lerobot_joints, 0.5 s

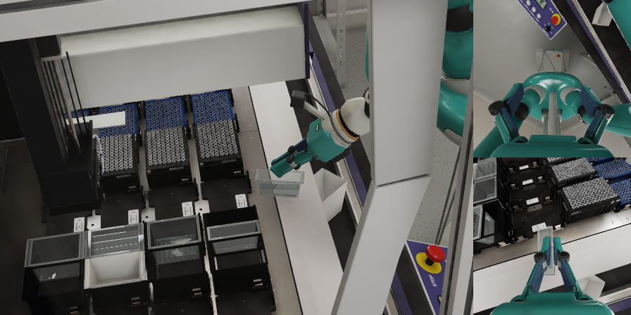R joints -13 46 85 -82 66 119, 650 -258 56, 42 -66 -62, -86 -51 -5, 4. L joints -45 22 67 -14 105 43, 371 19 311, 0 0 -100, 0 -100 0, 96. Torso joints 534. Camera 1524 421 1014, -57 -51 -64, -61 79 -8
{"right_j1.pos": -13.2, "right_j2.pos": 45.9, "right_j3.pos": 85.0, "right_j4.pos": -82.0, "right_j5.pos": 66.1, "right_j6.pos": 119.0, "right_grip.pos": 5, "left_j1.pos": -45.3, "left_j2.pos": 21.7, "left_j3.pos": 67.1, "left_j4.pos": -14.4, "left_j5.pos": 105.1, "left_j6.pos": 43.2, "left_grip.pos": 100, "t1.pos": 533.6}

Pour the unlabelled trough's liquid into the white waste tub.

{"right_j1.pos": -16.2, "right_j2.pos": 42.7, "right_j3.pos": 79.3, "right_j4.pos": -65.2, "right_j5.pos": 73.0, "right_j6.pos": 114.6, "right_grip.pos": 0, "left_j1.pos": -45.3, "left_j2.pos": 21.7, "left_j3.pos": 67.1, "left_j4.pos": -14.4, "left_j5.pos": 105.2, "left_j6.pos": 43.2, "left_grip.pos": 100, "t1.pos": 533.6}
